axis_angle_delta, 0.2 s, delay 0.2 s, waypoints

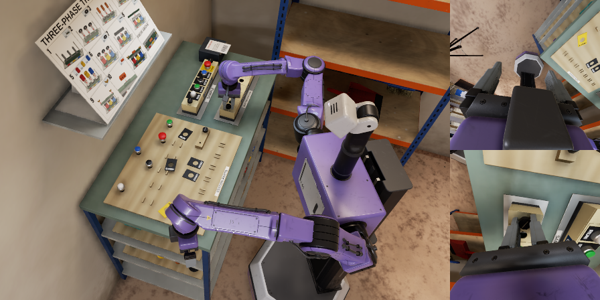R 304 -565 88, 0 0 -100, 98 -19 0, 23. L 564 160 320, 0 0 -100, 0 -100 0, 94. Base. Camera 568 611 1397, -13 -58 -81, -98 18 3

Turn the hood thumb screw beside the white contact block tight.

right position: 0.0 0.0 0.0; rotation: 0.01 0.00 -1.00 2.2; gripper: 1.5
left position: 0.1 0.0 0.1
base: 0.0 0.0 0.0
